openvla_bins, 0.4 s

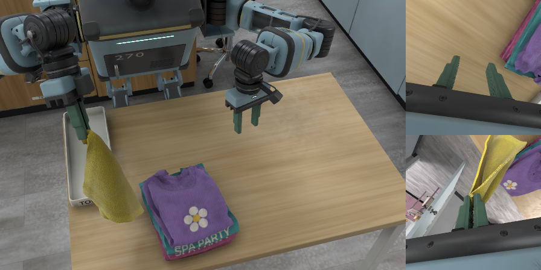R -241 -5 891, 23 93 30, 22 -35 91, 4. L 118 -28 1193, 2 76 65, -83 37 -41, 46. Base. Camera 1828, 1 -66 -75

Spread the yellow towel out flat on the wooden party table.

128 97 104 104 102 102 3 128 128 128 128 128 128 108 128 128 128
